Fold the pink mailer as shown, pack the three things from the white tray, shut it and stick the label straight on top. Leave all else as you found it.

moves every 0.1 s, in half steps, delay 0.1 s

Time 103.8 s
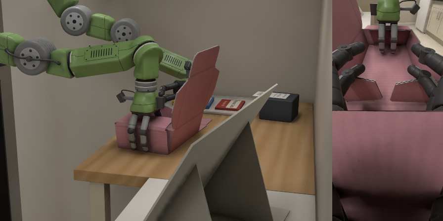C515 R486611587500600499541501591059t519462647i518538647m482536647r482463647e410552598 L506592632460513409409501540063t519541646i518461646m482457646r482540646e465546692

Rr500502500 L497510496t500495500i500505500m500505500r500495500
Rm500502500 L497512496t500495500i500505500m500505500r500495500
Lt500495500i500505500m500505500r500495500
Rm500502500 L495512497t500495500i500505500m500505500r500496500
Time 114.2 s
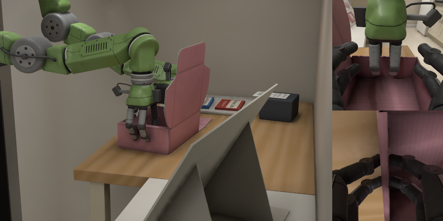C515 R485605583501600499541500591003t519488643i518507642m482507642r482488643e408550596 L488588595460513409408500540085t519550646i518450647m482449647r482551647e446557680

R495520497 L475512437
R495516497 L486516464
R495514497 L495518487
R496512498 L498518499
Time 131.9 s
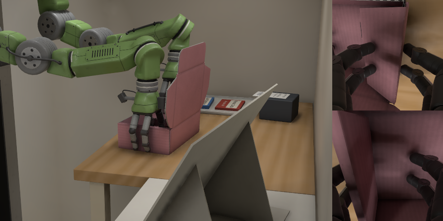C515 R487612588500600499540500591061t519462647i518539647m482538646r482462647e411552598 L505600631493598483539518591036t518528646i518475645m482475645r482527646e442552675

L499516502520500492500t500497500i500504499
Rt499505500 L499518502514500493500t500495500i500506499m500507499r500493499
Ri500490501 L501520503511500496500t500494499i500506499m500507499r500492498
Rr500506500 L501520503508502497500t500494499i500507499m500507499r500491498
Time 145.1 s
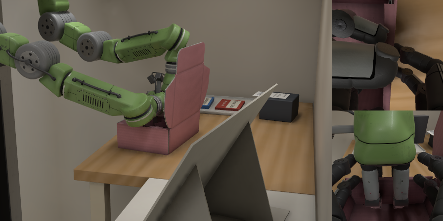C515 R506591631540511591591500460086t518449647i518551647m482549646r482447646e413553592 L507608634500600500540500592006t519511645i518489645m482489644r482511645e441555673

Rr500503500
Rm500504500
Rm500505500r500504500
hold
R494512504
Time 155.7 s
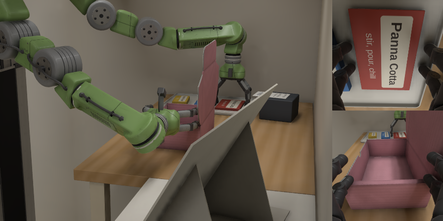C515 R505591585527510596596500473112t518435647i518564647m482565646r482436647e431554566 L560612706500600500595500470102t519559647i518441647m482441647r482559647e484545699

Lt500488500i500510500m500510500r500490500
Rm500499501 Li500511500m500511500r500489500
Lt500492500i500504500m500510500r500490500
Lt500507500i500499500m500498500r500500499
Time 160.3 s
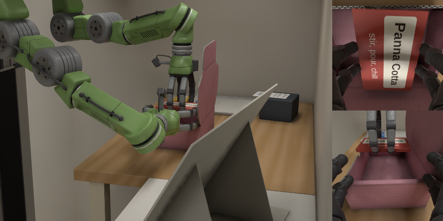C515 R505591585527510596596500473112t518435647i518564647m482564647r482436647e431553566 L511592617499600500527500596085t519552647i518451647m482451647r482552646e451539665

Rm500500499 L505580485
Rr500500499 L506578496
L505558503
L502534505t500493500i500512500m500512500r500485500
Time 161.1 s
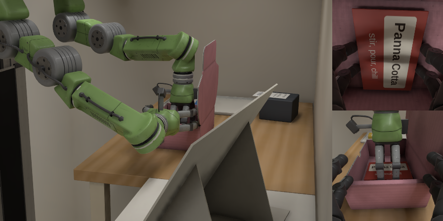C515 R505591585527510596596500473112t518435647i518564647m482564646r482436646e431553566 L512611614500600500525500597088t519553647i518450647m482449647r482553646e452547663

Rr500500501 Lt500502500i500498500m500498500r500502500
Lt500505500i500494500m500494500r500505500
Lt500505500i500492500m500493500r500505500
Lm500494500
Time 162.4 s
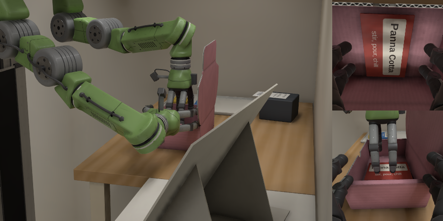C515 R505591585526510596596500473112t518435647i518564647m482564646r482436647e431553566 L510599616501600499526501597102t519559647i518441647m482441647r482559646e450543664

L495454571502534501500t500487500i500511500m500511500r500488500
L506478585502552501500i500511500m500511500r500489500
Rr500499500 L513492588502564501500i500511500m500511500r500490500
L517500590502568501500t500497500i500505500m500504500r500495500
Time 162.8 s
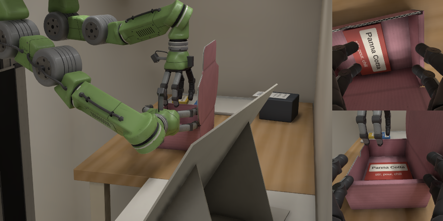C515 R504591585527510596596500473112t518435647i518564647m482565646r482436646e431553566 L510590631501600499552501586078t519546647i518452647m482452647r482547647e446541672

L517502590502568501500t500496500i500505500m500504500r500496500
L517502590502566501500t500503500i500504500m500504500r500496500
Re500502500 L521502592502562501500t500499500i500511499m500512499r500489499e505524527
Rm500500501 L528504595502552501500i500501500m500501500r500500499
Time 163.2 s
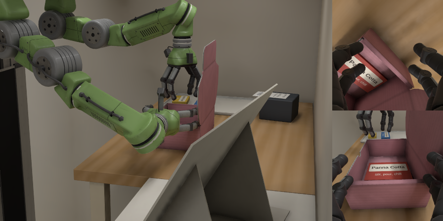C515 R505591585527510596596500473112t518435647i518564647m482564647r482436646e431553566 L513590650500600499586501551071t519546647i518458647m482458647r482541647e444545679

L532508600502544501500t500497500i500502500m500503500r500499500
L536510601503536499500t500497500i500496500m500495500r500505500
L540510603503532499500i500497500m500497500
Rm500500499r500499501 L540510603503530499500
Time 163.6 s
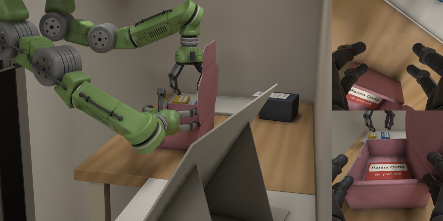C515 R505591585527510596596500473112t518435647i518564647m482564647r482436646e431553566 L520592672499600499598501522066t519542647i518460647m482460647r482540646e447549685

L541510604501530498500
L541512604501530498500
L540510603501530498500
L540510603503530499500
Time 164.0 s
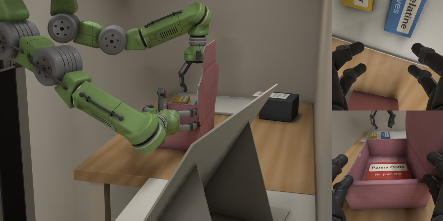C515 R505591585526510596596500473112t518435647i518564647m482564647r482436647e431553566 L528594694499600499600501499067t519542647i518459647m482459647r482541646e454552692

L539510600503528499500
Rr500500499 L534508587501524498500
L526506566501518498500
L514502536502510496500
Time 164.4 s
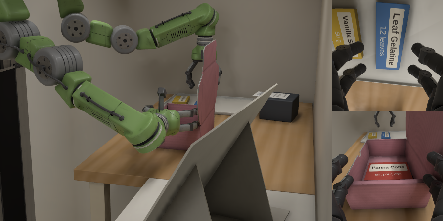C515 R505591585526510596596500473112t518435647i518564647m482564646r482436647e431553566 L535596714499600499598501480067t519542647i518459647m482459647r482541646e462552700

hold
hold
hold
L501500498502500501500
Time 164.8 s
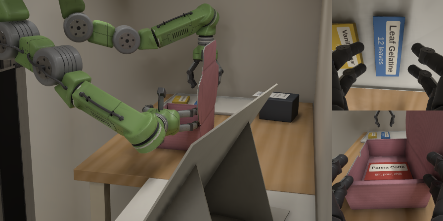C515 R505591585527510596596500473112t518435647i518564647m482564646r482436646e431553566 L536597717500600500597500477067t519542647i518459647m482459647r482541646e463553702

hold
L499518493500500500500t500502500i500498500m500498500r500502500
L494552480
L493570477
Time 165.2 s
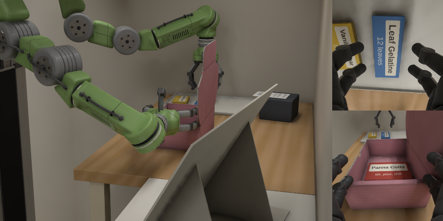C515 R505591585527510596596500473112t518435647i518564647m482564646r482436646e431553566 L537599716500600500597500477068t519542647i518458647m482458647r482542646e464553702

L495564487
L498542495
Rm500499501 L497520496
hold
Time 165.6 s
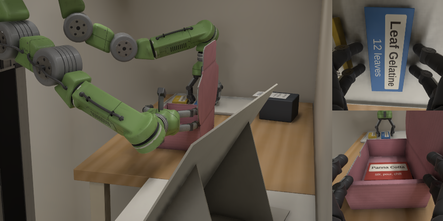C515 R505591585527510596596500473112t518435647i518564647m482564646r482436646e431553566 L536611714499600500597501477070t519543647i518457647m482457647r482543646e461559700

hold
L500498500t500495500i500506500m500506500r500494500
Lt500489500i500511500m500511500r500488500
Lt500488500i500512500m500512500r500488500
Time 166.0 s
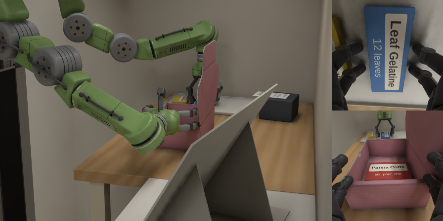C515 R505591585527510596596500473112t518435647i518564647m482564647r482436646e431553566 L536611713500600500597500477065t519541647i518459647m482459647r482540646e461559700

Lt500498500i500504500m500503500r500497500
Lt500495499i500509499m500509499r500492499
Rm500499500r500499501 Lt500491498i500515497m500515497r500485497
Lt500488497i500517496m500518496r500482496
Lm500516496
L499482497
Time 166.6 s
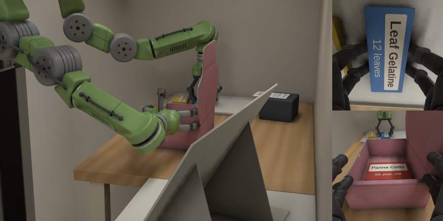C515 R505591585527510596596500473112t518435647i518564647m482564647r482435647e431553566 L536611713500600500597500477052t519535647i518466646m482466647r482534646e461559700

L498450495
L496428489
Rm500500499r500500499 L494424480
L494442480
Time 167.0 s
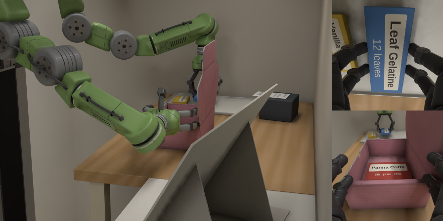C515 R505591585527510596596500473112t518435647i518564647m482564647r482435647e431553566 L536603712500600500597500477052t519534646i518466646m482466646r482534646e461556700

Rr500500499 L497472488
hold
hold
Rm500500501
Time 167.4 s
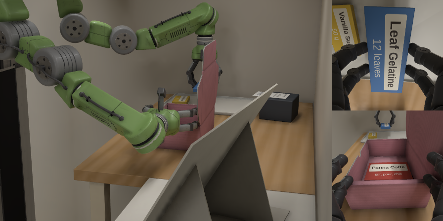C515 R505591585526510596596500473112t518435647i518564647m482564646r482436646e431553566 L535595710500600500597500477052t519534646i518466646m482466646r482534646e462552699

Rr500501500
L497498496
L490496475
Re500502500 L479492450e483508481
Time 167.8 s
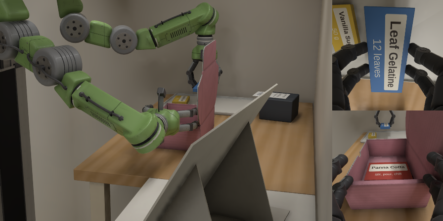C515 R505591585527510596596500473112t518435647i518564647m482564647r482436646e431553566 L535595709500600500597500477052t519534646i518466646m482466646r482534646e462552699

Re500508500 L469486425
Re499510502 L463484409e464488468
Rr500500501 L460484403
L460484403499502502500
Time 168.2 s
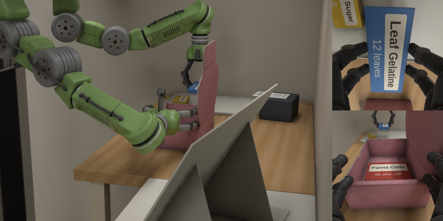C515 R505591585527510596596500473112t518435647i518564647m482564647r482436646e431554566 L529592693500600500597500477052t519534646i518466646m482466646r482534646e456552693

L460486401
L463486401
L467490398
L471494398
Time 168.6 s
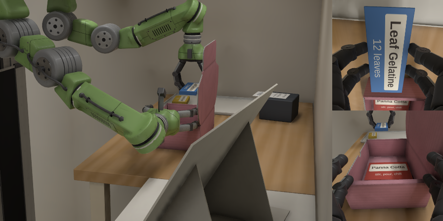C515 R505591585526510596596500473112t518435647i518564647m482564647r482436647e431554566 L521589672500600500597500476052t519534646i518466646m482466646r482534646e449550686

L474496397
L476496396497502501500
L476498398
L476498398
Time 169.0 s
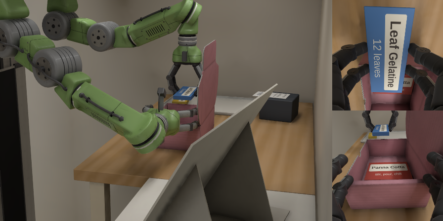C515 R505591585526510596596500473112t518435647i518564647m482564647r482436647e431554566 L516589650500600500597500475052t519534646i518466646m482466646r482534646e448547679

L480498398500500500500
L483502397
L486508403498502499500
Rr500500499 L488518413
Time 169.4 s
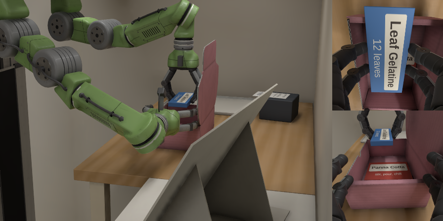C515 R505591585526510596596500473112t518435647i518564647m482564647r482436647e431554566 L513589628499600501597501475052t519534646i518466646m482466646r482534646e450545670

Rm500500499 L494540433
L498562457
L501574480
L503574495
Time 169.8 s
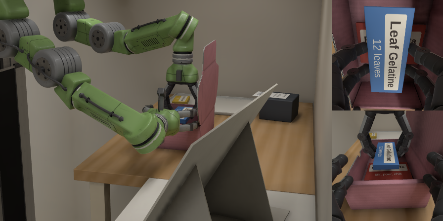C515 R505591585527510596596500473112t518435647i518564647m482564646r482436646e431554567 L512599615499600501597501475052t519534646i518466646m482466646r482534646e453546662

L504556502
L503534504t500492499i500512498m500512498r500487498
Rm500500501 Lt500497500i500504500m500504500r500496500
Rr500500501 L498504504t500501500i500499500m500499500r500501500
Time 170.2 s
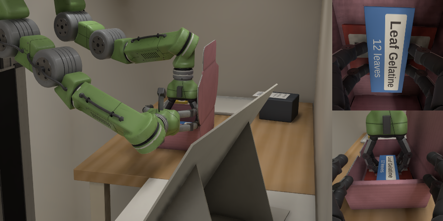C515 R505591585527510596596500473112t518435647i518564647m482564646r482436646e431554567 L512609614499600500597501475052t519535647i518466646m482466646r482534646e453551662

Lt500501500i500499500m500499500r500501500
Lt500502500i500499500m500499500r500501500
L502500501t500502500i500498500m500498500r500502500
Lt500505500i500494500m500494500r500505500
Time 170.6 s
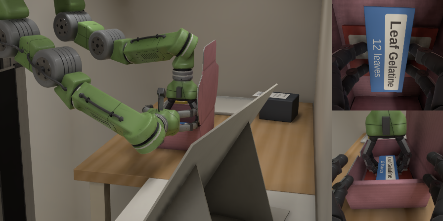C515 R505591585527510596596500473112t518435647i518564647m482564647r482436647e431554567 L512609615500600500597500475057t519537647i518464647m482464647r482536647e452552663

Lt500506500i500493500m500493500r500507500
hold
Lr500503500
L499496502m500499500
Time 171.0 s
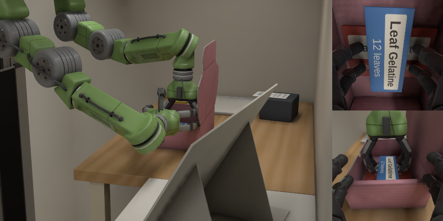C515 R505591585527510596596500473112t518435647i518564647m482564647r482436647e431554566 L512609615500600500597500475069t519543647i518458647m482457647r482543647e452552663

L495472502
L491444505
Rm500501499r500500499 L486422520
L483418541t500499500i500501500m500501500r500499500
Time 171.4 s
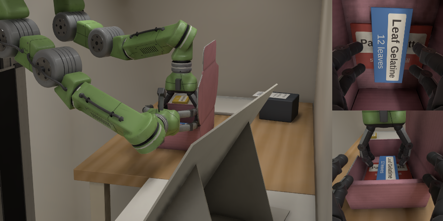C515 R505591585527510596596500473112t518435647i518564647m482564647r482436647e431554567 L511601615500600499597500475070t519543647i518457647m482457647r482543647e452550663

L492436569502498501500t500495500i500507500m500507500r500493500
L505464593501496503500t500499500i500501500m500501500r500499500
L516486607501496503500
L520496611502496501500
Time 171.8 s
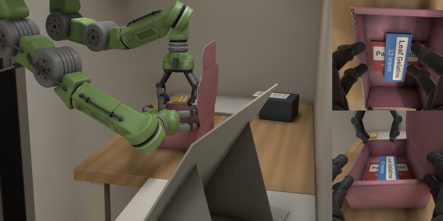C515 R504591585526510596596500473112t518435647i518564647m482565646r482436646e431554567 L510590631500600499597500476064t519541647i518460647m482460647r482540647e447546670

R495512502 L519500613502494501500
Rr500500501 L519502613
L517506614502496501500
Rm500500501 L510510613
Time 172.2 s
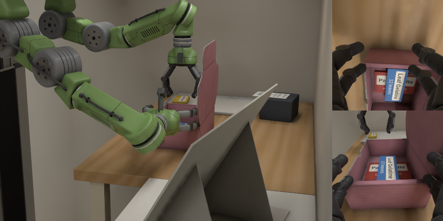C515 R505591585527510596596500473112t518435647i518564647m482564646r482436646e431554566 L514590655500600499598500479067t519542647i518458647m482458647r482541647e444548680

L506512613502498501500
L506512613502498501500
L506512613
L504512613503498499500
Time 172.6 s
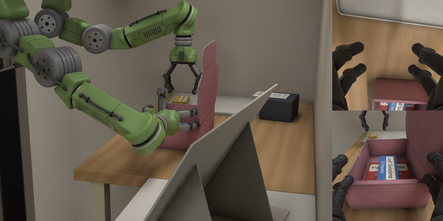C515 R504591585527510596596500473112t518435647i518564647m482564647r482436647e431554566 L515592679500600499598500481067t519542647i518458647m482458647r482542647e442550688

Rr500499500 L504512613
L504512613502498501500
L506512613502498501500
Rm500500499r500499499 L506512609
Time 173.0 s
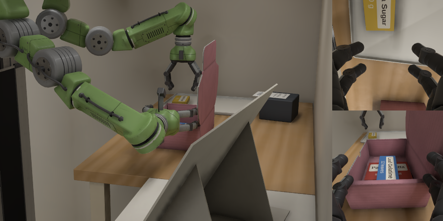C515 R505591585527510596596500473112t518435647i518564647m482564647r482436647e431554566 L515595703499600499598501482067t519542647i518458647m482458647r482542647e442553694

L505510593503498499500
L503506572
L501502540
L501500512
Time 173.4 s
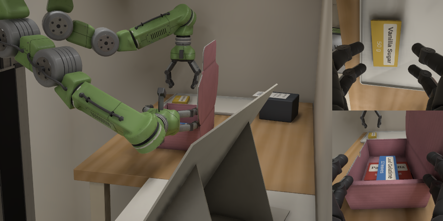C515 R505591585527510596596500473112t518435647i518564647m482564646r482436646e431554566 L516597721499600499599500483067t519542647i518458647m482458647r482542647e445554700

L500500500
hold
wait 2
Rm500500501r500500501 L501500498
hold
